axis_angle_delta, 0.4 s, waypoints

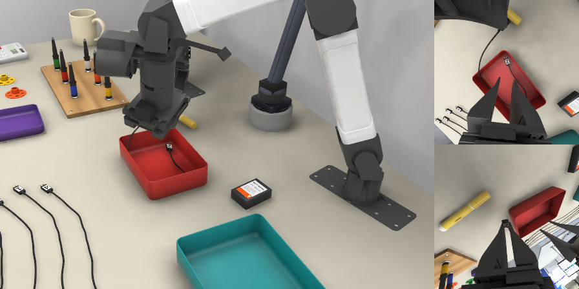R 200 -87 80, 38 27 -88, 24 90 37, 11. L 277 -9 93, -12 -27 -96, -46 87 -18, 25. Camera 728 663 557, -55 -64 -54, -77 64 3

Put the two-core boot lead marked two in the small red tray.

right position: 3.2 7.2 0.2; rotation: -0.27 0.37 -0.89 24.9; gripper: 0.7
left position: 0.2 11.6 4.8; rotation: -0.29 -0.59 0.76 25.8; gripper: 2.6
